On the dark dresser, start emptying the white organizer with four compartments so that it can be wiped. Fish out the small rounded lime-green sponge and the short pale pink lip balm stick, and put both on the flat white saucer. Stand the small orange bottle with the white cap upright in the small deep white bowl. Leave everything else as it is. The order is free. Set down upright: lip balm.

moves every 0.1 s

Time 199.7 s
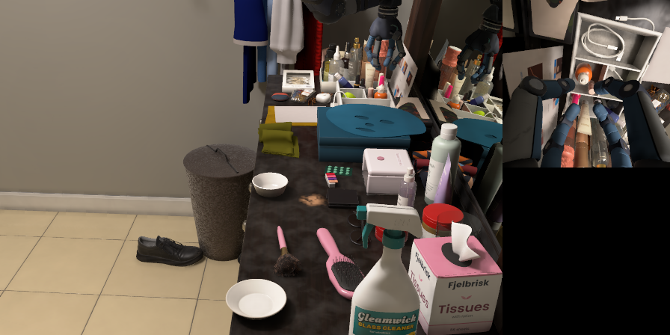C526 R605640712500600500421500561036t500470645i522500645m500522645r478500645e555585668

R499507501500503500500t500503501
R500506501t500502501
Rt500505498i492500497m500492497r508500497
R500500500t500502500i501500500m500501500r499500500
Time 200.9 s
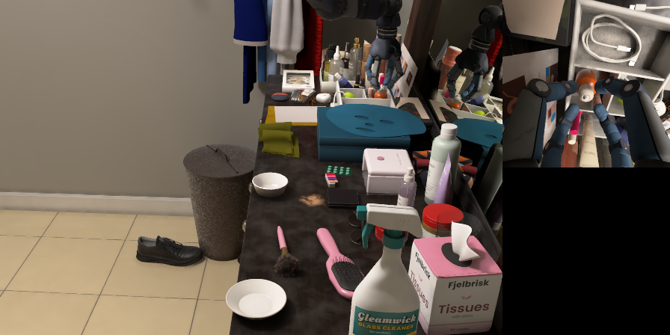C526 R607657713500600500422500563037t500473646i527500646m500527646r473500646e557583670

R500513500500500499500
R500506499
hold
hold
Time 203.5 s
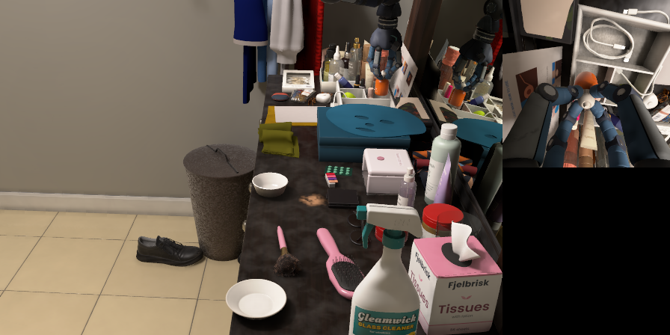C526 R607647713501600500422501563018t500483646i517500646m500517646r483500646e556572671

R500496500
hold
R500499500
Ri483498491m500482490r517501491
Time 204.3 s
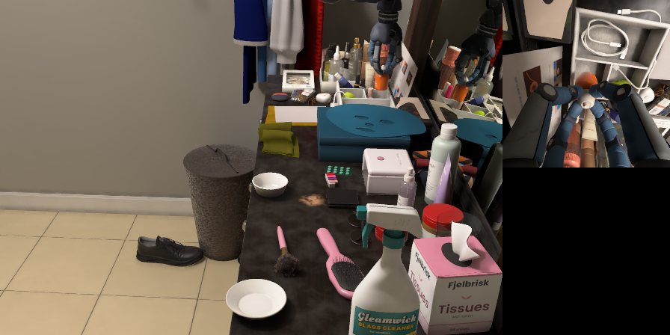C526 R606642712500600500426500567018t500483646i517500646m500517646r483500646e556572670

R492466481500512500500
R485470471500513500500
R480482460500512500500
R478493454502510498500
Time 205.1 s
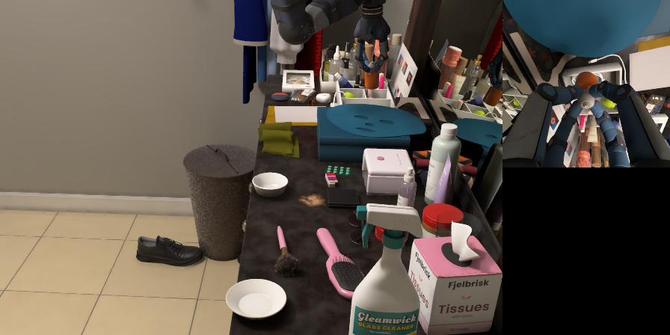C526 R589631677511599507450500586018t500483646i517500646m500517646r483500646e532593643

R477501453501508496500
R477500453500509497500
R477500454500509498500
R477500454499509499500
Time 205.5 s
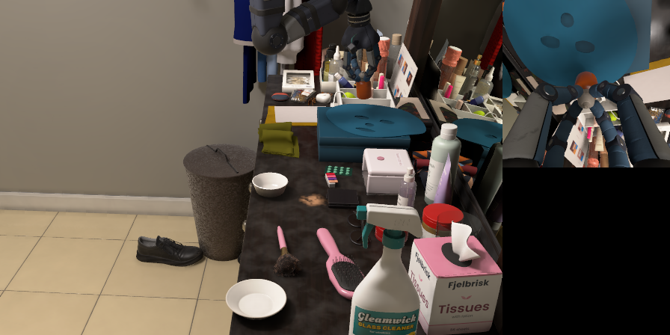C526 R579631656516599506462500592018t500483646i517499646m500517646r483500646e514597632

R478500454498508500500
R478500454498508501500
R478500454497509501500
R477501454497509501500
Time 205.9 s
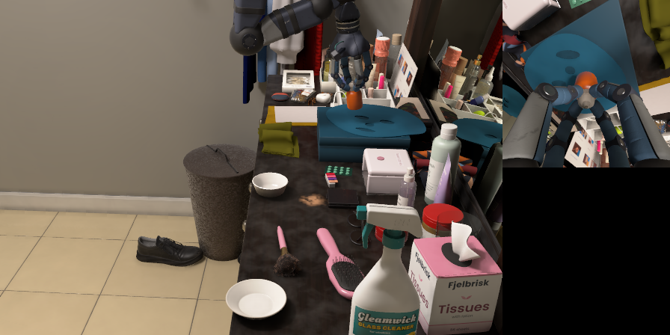C526 R569631635516599502474502597018t500483646i517499646m500517646r483500646e500596629

R477503454497509502500
R477504454497509504500
R476506454497508504500
R475509455498508505500
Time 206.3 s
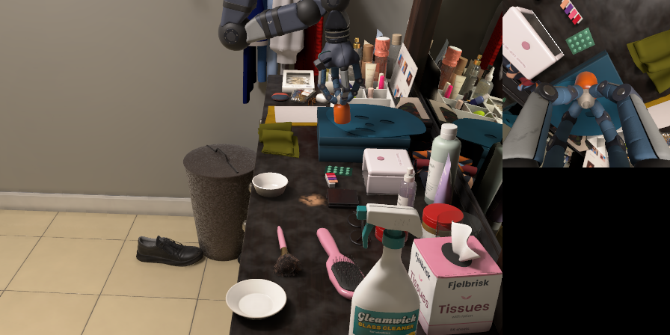C526 R558633615511599498487504599018t500483646i517499646m500517646r483500646e493595635

R474511456499509506500
R475512456500509505500
R473515457501509505500
R472517459501509505500
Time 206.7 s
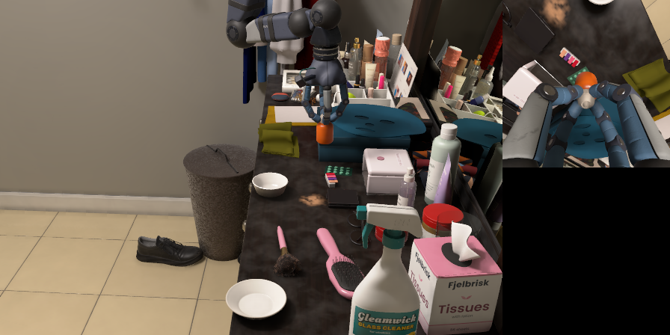C526 R548638598504600499499501600018t500483646i517499646m500517646r483500646e497595642

R472519460501508504500
R475519464501508503500
R479516472500506502500
R486511481499504501500
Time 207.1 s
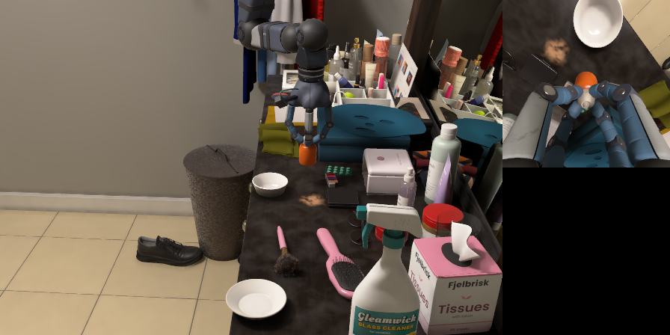C526 R537646583500600501510499599018t500483646i517499646m500517646r483500646e505596641

R493506491
hold
hold
hold
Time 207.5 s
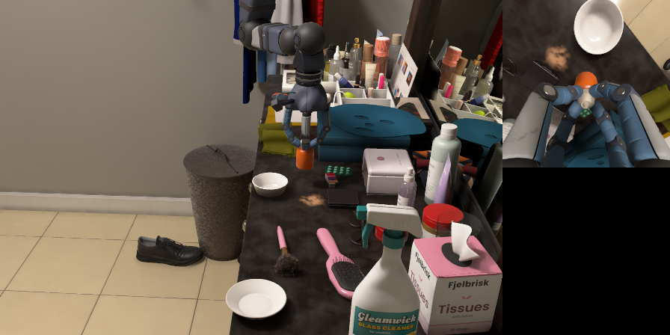C526 R535647581500600500512500599018t500483646i517499646m500517646r483500646e506596640

hold
Ri482500491m499483491r517500492
B500500498
B500499496
B500499494
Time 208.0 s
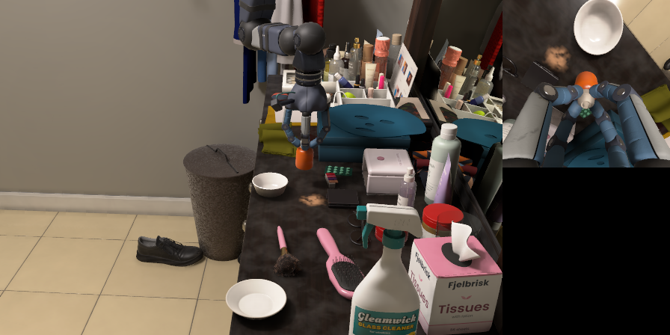C526 R535647581500600500513500599018t500483646i517500646m500517646r483499646e506596640

B500498492
B500498490
B500498488
B500498486
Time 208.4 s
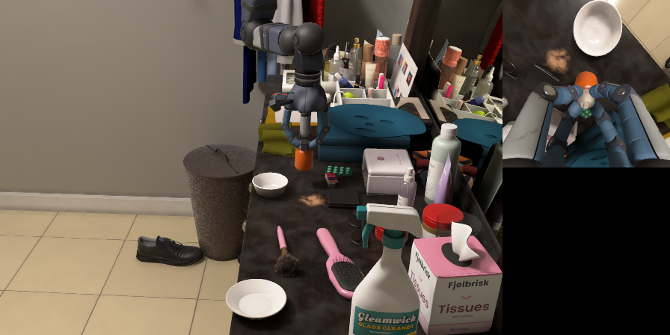C526 R534647580500600500516500599018t500483646i517500646m500517646r483499646e507596640

B500497485
B501497484
B501497484
B500497484
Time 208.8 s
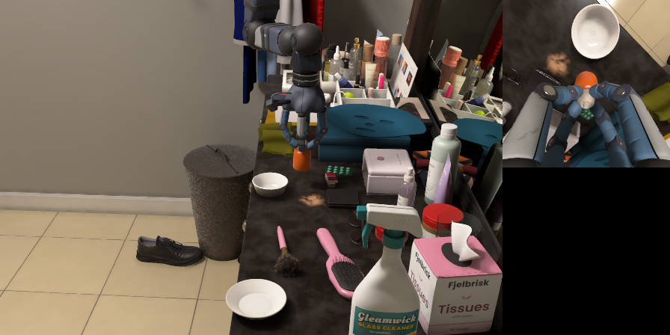C526 R533647579500600500520500598018t500483646i517500646m500517646r483499646e509596641

Ri483498491r517501490 B500497484
B500497484
B500497484
B500498485
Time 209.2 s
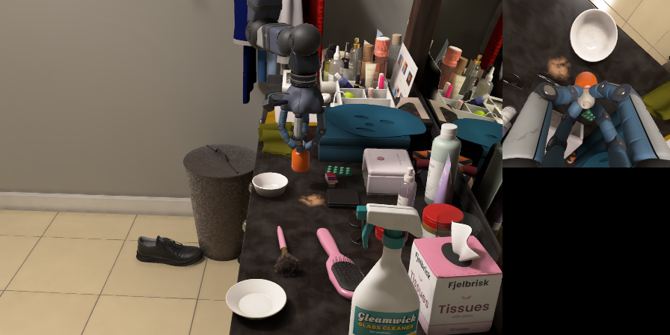C526 R532647578500600500525500597018t500483646i517500646m500517646r483499646e511596641

B500498487
B500498488
B500498490
B500498492
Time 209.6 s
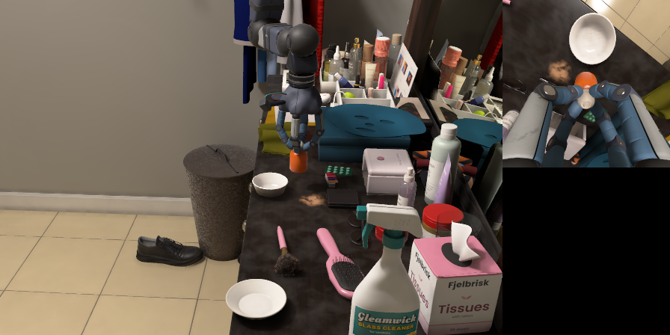C526 R531647577500600500529500596018t500483646i517500646m500517646r483499646e512596641

B500499494
B500500496
hold
B500499499
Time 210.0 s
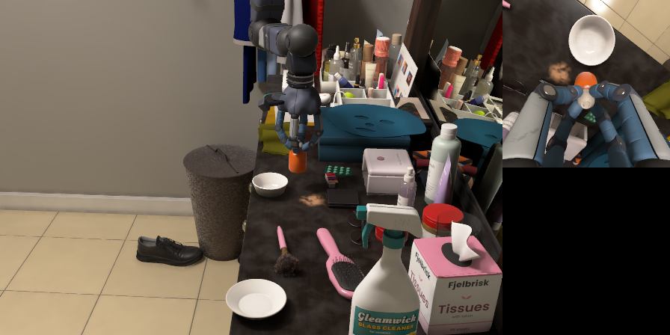C526 R530647577500600500530500595018t500483646i517500646m500517646r483499646e512596641

B501499497
B501499495
B500499492
B500498490
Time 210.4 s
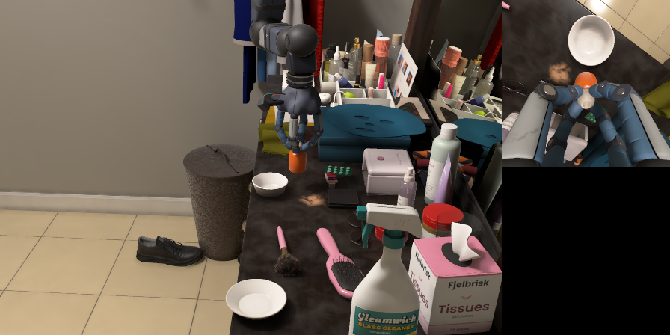C526 R530647577500600500532500595018t500483646i517500646m500517646r483499646e513596641

B500498488
B500498487
B500497486
B500497485
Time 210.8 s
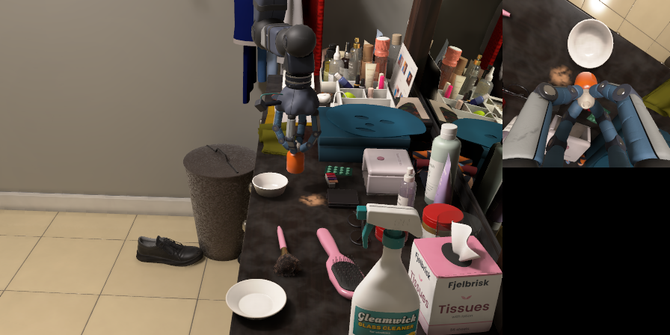C526 R529647576500600500535500594018t500483646i517500646m500517646r483499646e514596640

B500497484
B500497483
B500497483
B500497484
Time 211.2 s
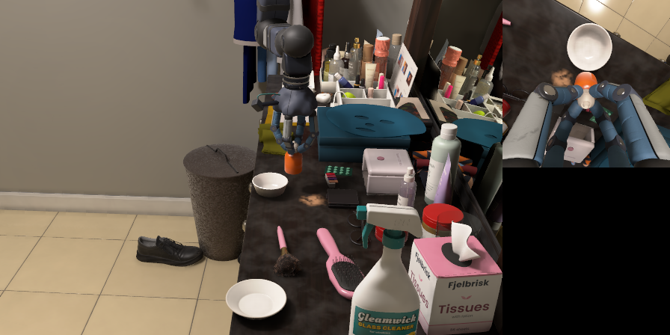C526 R527647575500600500540500592018t500483646i517500646m500517646r483499646e516596640

B501497485
Rt500512494m501483491r516501492 B501497485
B500498486
B500498488
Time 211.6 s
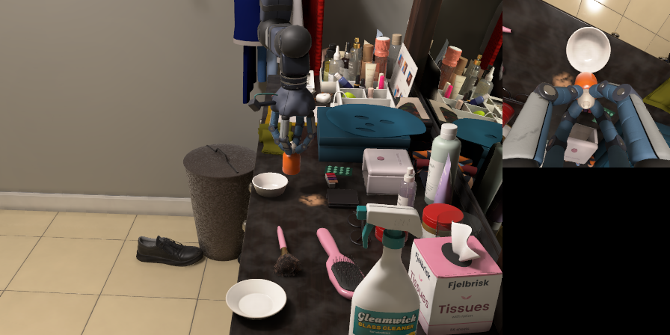C526 R526647574500600500544500590018t500483646i517499646m500517646r483500646e518596640

B500498491
B500499493
B500499494
hold
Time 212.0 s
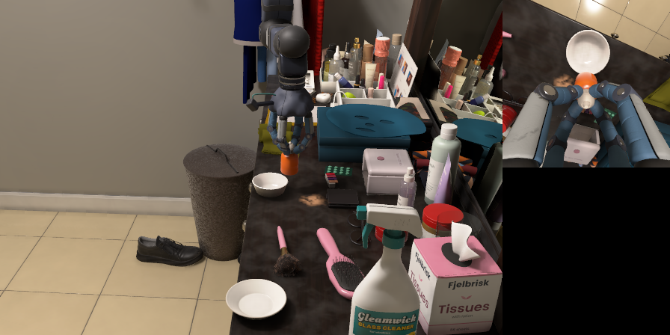C526 R525647574500600500547500588018t500483646i517499646m501517646r483500646e519596640

B500500499
B500500498
Rm499483491 B500499496
B500499494
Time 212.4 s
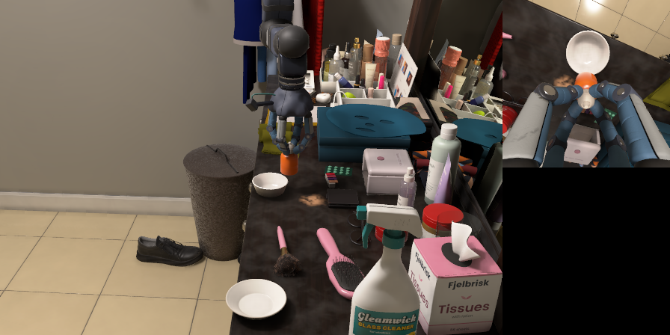C526 R525647574500600500547500588018t500483646i517499646m501517646r483500646e519596640

B500499492
B500498490
B500497488
B500497486
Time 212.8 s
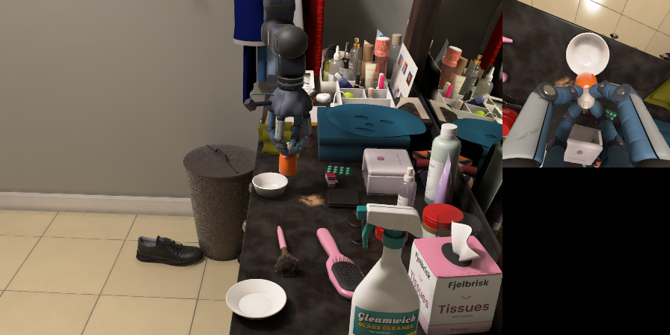C526 R524647573500600500550500587018t500483646i517499646m500517646r483500646e520596639

B500498485
B501498485
B501497484
B500497483
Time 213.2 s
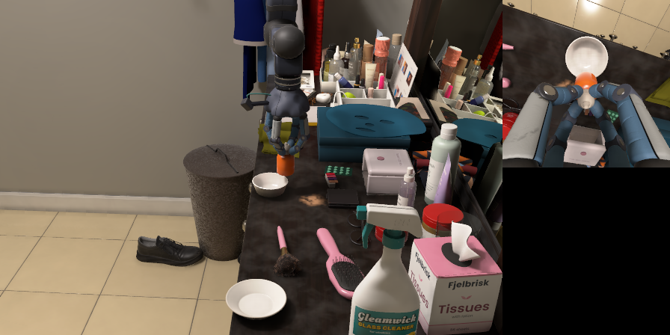C526 R523647573500600500554500584018t500483646i517499646m500517646r483500646e522596639

B500497483
B500497484
B500497485
B500497486
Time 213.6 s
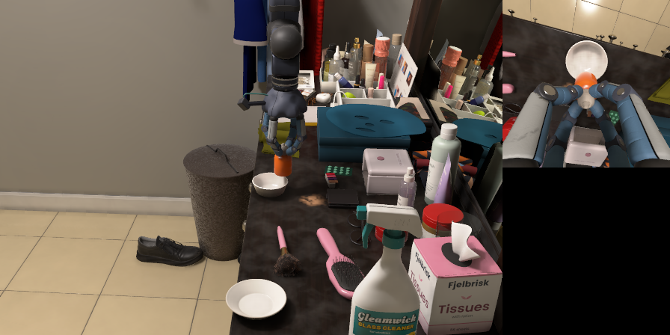C526 R521647572500600500558500581018t500483646i517499646m500517646r483500646e524596638

B500498488
B500498489
B500498491
B500499493
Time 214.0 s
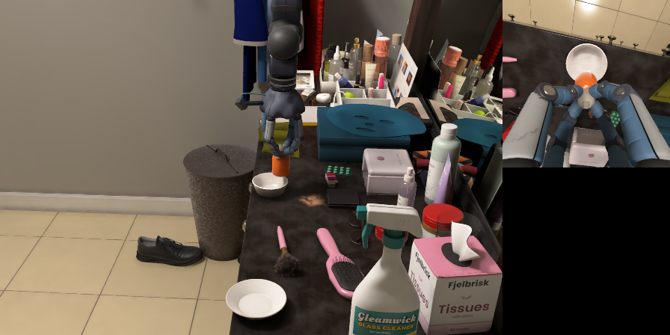C526 R520647572500600500561500579018t500483646i517499646m500517646r483500646e525596638

B500499496
B500500498
B500500499
Ri483500491r516499492 B500500498
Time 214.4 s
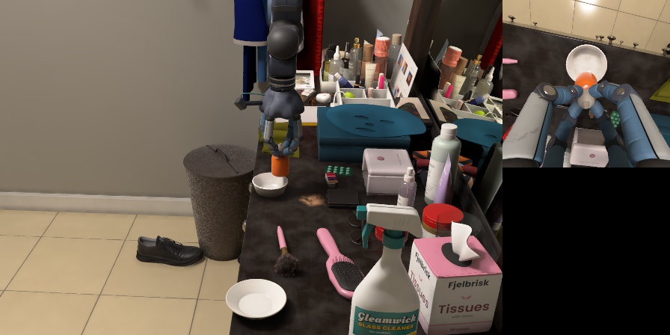C526 R520647572500600500562500579018t500483646i517499646m500517646r483500646e525596638

B501499495
B501498493
B500498491
B500498489
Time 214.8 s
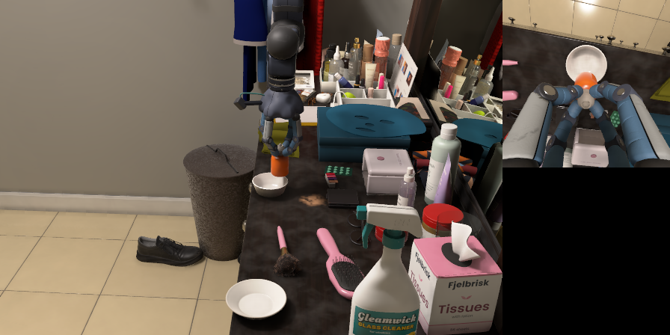C526 R519647572500600500563500577018t500483646i517500646m500517646r483499646e526596638

B500498487
B500498486
Ri483498491r516501492 B500497485
B500497484
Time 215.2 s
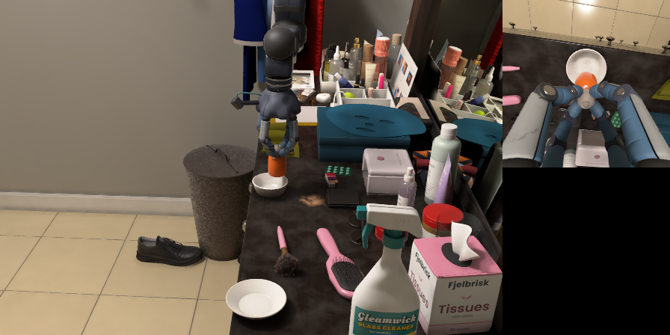C526 R518647572500600500566500575018t500483646i517500646m500517646r483499646e527596637

B500497483
B500497483
B500497484
B500497484
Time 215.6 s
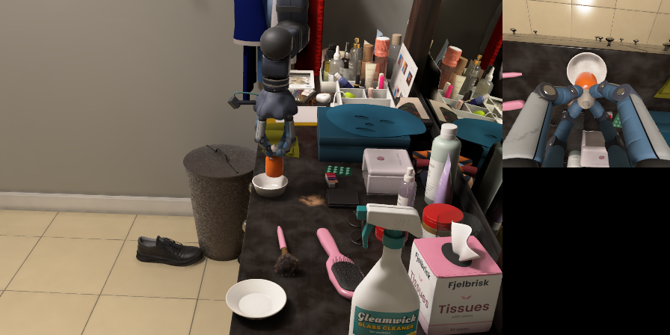C526 R516647571500600500570500571018t500483646i517500646m500517646r483499646e529596636

B501497485
B501498486
B500498488
B500498490
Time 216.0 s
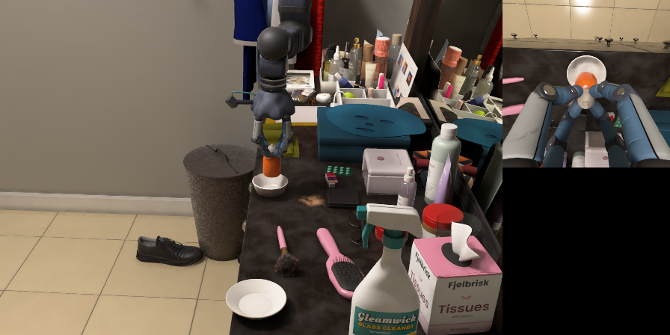C526 R514647571500600500573500568018t500483646i517500646m500517646r483499646e530596635

B500498492
B500499494
B500500496
hold
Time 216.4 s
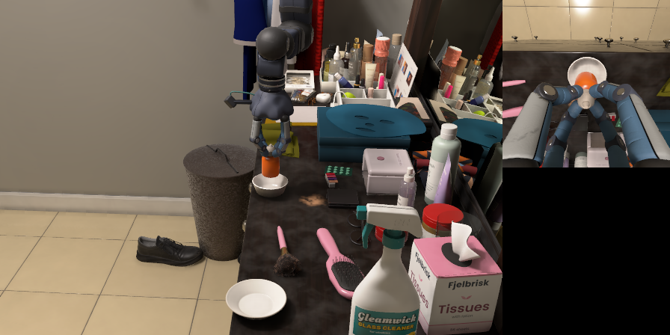C526 R514647571500600500575500567018t500483646i517500646m500517646r483499646e531596635

B500499495
B500498489
B500498489
hold
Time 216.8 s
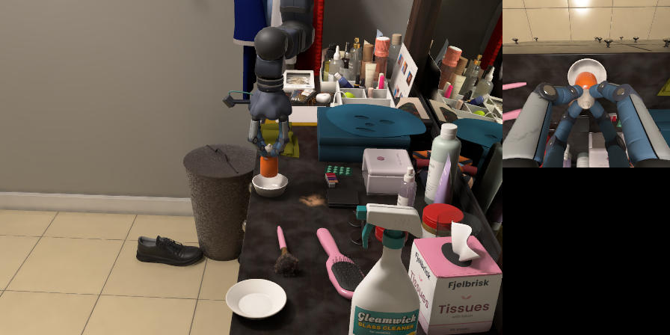C526 R513647571500600500576500565018t500483646i517500646m500517646r483499646e531596634

hold
hold
R501510501
R503521502
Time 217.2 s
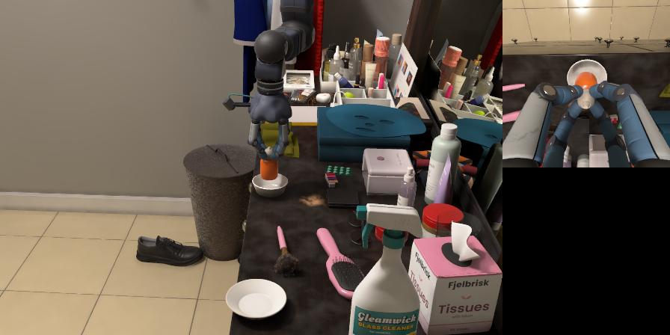C526 R513650571500600500576500565018t500483646i517500646m500517646r483499646e532596635

R502524502m501483490r516502492
R501521501
R500515500
R500510500
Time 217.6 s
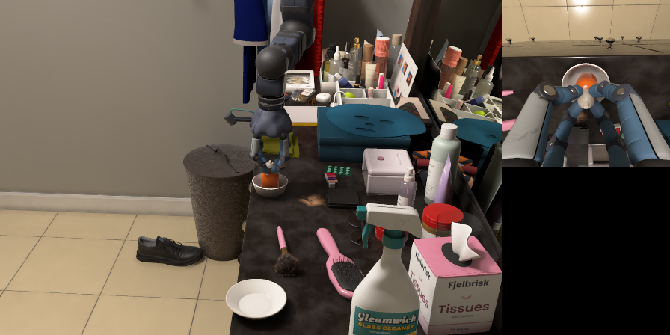C526 R514659572500600500576500565018t500483646i517499646m501517646r483500646e532596636

R500505500
hold
hold
Ri487498494m499484491r511500495
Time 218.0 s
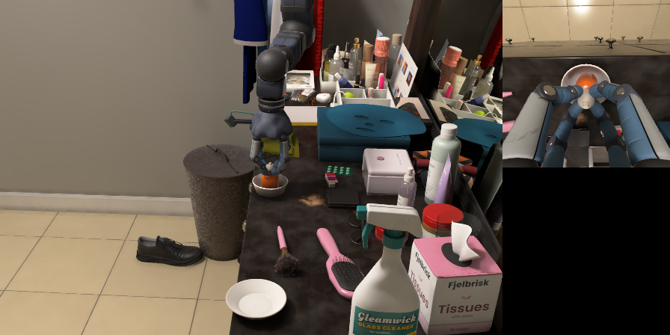C526 R514659572500600500576500565018t500483646i517499646m501517645r483500646e532596636

Rt500501500i498499500m499494498r500500501
Rt500477507i525499507m499521507r463500508
Rt500450506i575500498m500552506r427500499
Rt500440501i592501482m500562502r412500483
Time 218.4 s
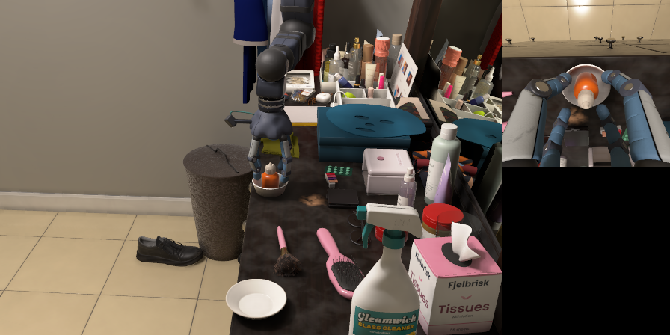C526 R514659572500600500576500565058t500461653i542499653m500535652r452500654e532596636

Rt500456495m500545497
Rt500477494i536501480m500528493
Rt500489496i514501490r488500491
Rr494500495
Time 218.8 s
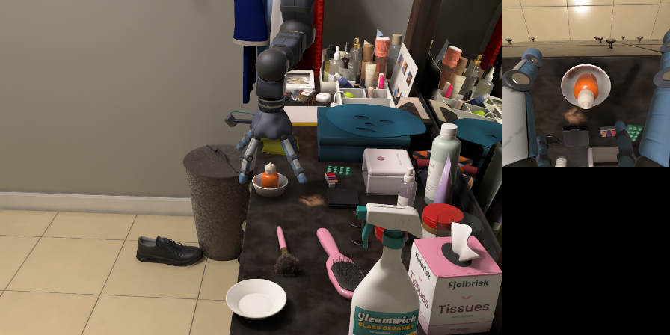C526 R514659572500600500576500565150t500415647i614500630m500584647r389500632e532596636

Rr496500496
R500498500t500505500m500499500
R500486500500499500500t500509500m500495500
R501472500500497500500t500512500m500492500
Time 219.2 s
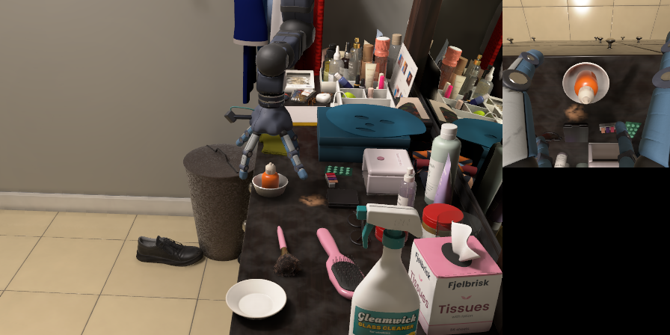C526 R514655572500600500575500566145t500420647i614500629m500582647r389500633e532596636

R508461504500492500500t500511500m500490500
R517457508499488500500t500508500m500490500
R530468516498486500500t500506500m500490500
R542483521498486499500t500504499m500490499
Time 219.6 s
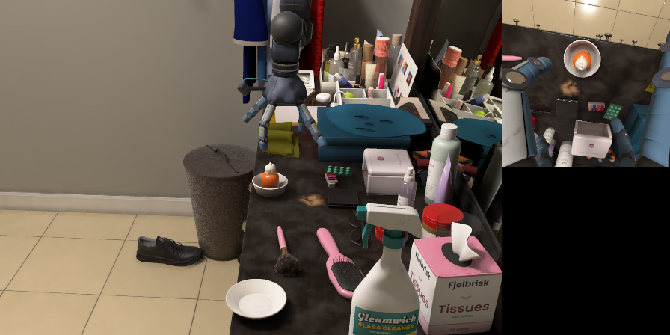C526 R524640577499600497562503578122t500431647i614500629m500569647r390500633e531595641

R548493525498487499500t500505500m500490500
R549498524498488498500t500506500m500489500
R549501525498488497500t500507500m500489500
R549501525498488496500t500507500m500489500
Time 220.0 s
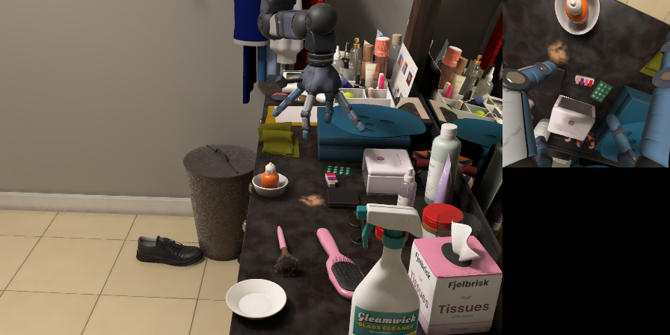C526 R545638587502600494547505588102t500438647i614500629m500557647r390500633e518592650

R549501527499488495500t500507500m500489500
R548501529499488495500t500507500m500488500
R546501532500487494500t500507500m500488500
R543501535501487494500t500507500m500488500
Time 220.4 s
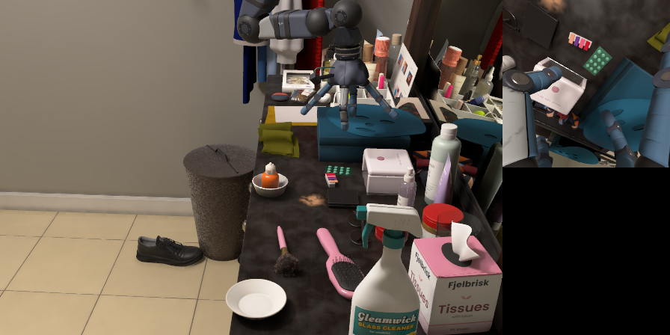C526 R565639601509599493529504596080t500447647i614500629m500543647r390500633e505591641

R539502539502487495500t500508500m500488500
R535503544503486495500t500510500m500488500
R530504547503486495500t500511500m500488500
R525505550503486495500t500511500m500494500
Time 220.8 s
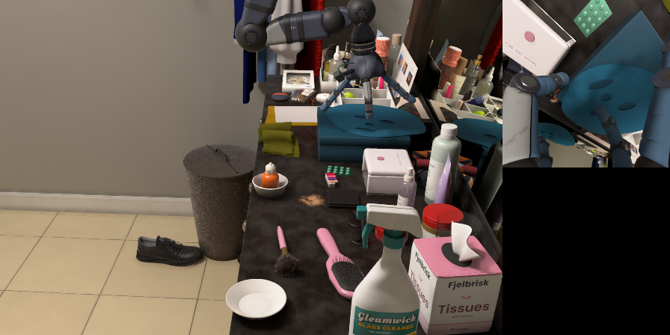C526 R579640620516599498509501600055t500459647i614500629m500530647r390500633e504593627

R519505552504486495500t500511500m500495500
R514505554504486496500t500511500
R509505555504486497500t500503499m500497499
R505506556505487498500t500507497i499500501m500487495r497500498
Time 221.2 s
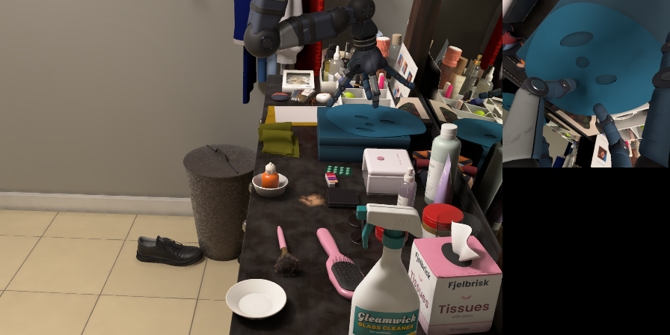C526 R585642643521598506488496599041t500469646i614500629m500526647r390500633e509594618

R501506556505488498500t500502500i500499500m500499500r496500496
R499506557505488498500t500503501m500502501
R498506557505487499500t500502501
R498506556504487499500t500504499m500495498r499500500
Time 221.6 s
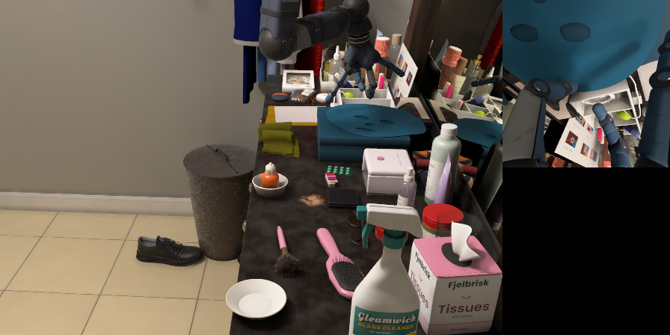C526 R585644665521597514472492596036t500472646i614500630m500525646r386500630e518596617

R498506557504488499500t500502500m500501500r499500499
R497506557504488499500
R497506557504488498500
R497506556503488498500
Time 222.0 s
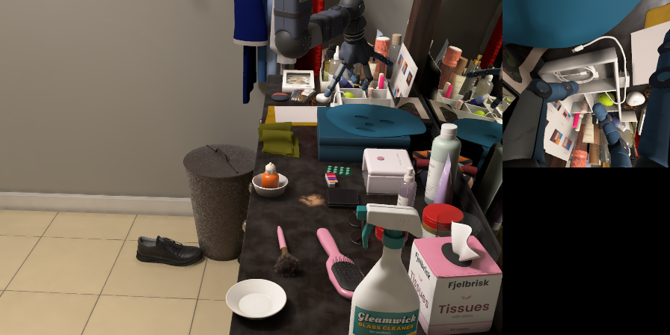C526 R584647689520595523455488589034t500474646i614499630m500525646r386500629e529597624

R497506556503488498500
R497505555503489498500
R496504545502491498500
R497503533501493498500
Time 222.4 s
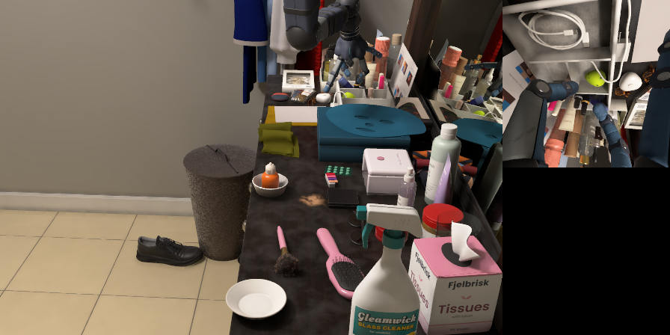C526 R583649713518594529440487579035t500474646i614499630m500525646r385500629e536595637

R498502516
R499500505
hold
R500500500
hold
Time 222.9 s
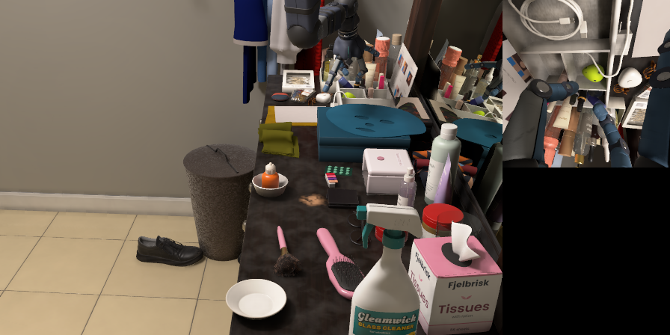C526 R583649716518594530439487578035t500474646i614499630m500525646r385500629e537595640

hold
hold
R501500500
hold
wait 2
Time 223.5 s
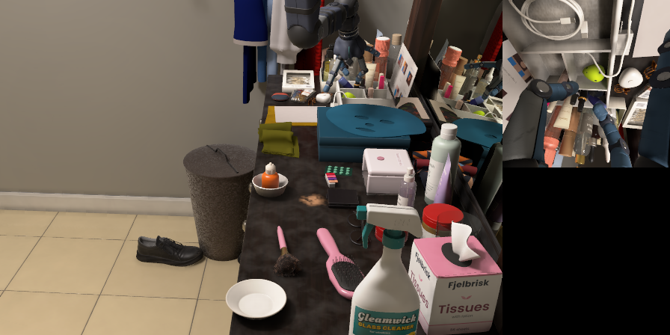C526 R583649716518594530439487578035t500474646i614499630m500525646r385500629e537595640

R502504504502499502500
R501509504503499506500
R500512502503499509500
R498515503503498511500
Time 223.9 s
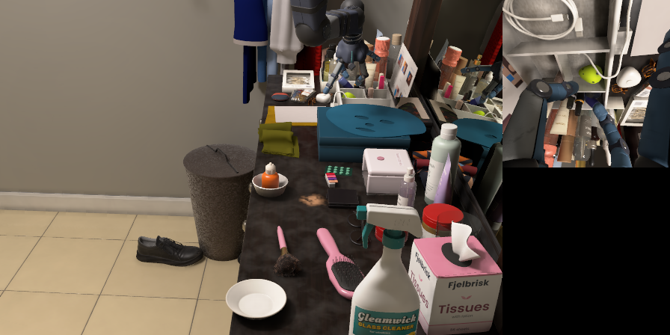C526 R583653717509594533439479576035t500474646i614499630m500525646r385500629e543594641

R499519505503498511500
R500523505502498511500
R500522503500498508500
R501517502499499504500
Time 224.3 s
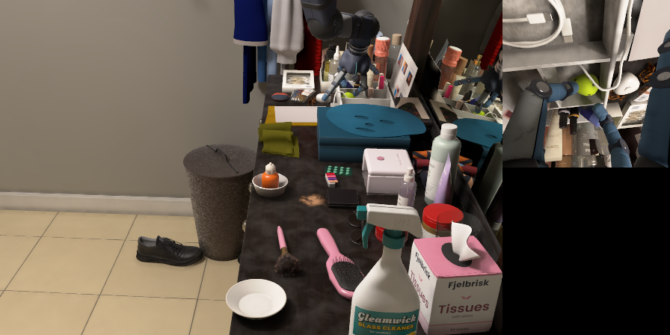C526 R582663719496594535440470574035t500474646i614499630m500525646r385500629e551591645

R499514500
R500511500
R500508500
hold
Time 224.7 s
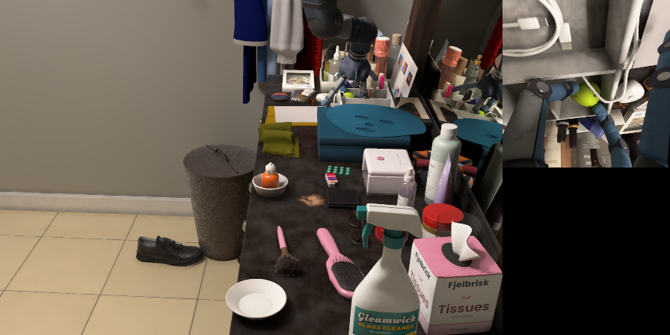C526 R582667719495594534441469574035t500474646i614499630m500525646r385500629e551590647

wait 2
Rt500504500m500496500
hold
Rt500505500m500495500
Rt500505500m500495500
